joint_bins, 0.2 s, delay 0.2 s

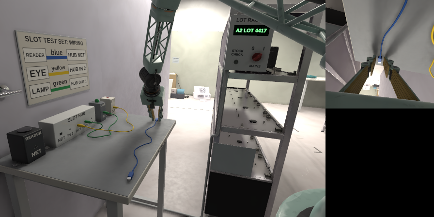R joints 54 59 93 78 -18 -53, 551 -879 31, 6 -59 -81, 99 11 0, 30. Torso joints 189. Base. Camera 234 176 418, 24 -93 -29, -96 -27 4

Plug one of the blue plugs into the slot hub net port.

128 128 128 128 128 128 44 128 128 128 128
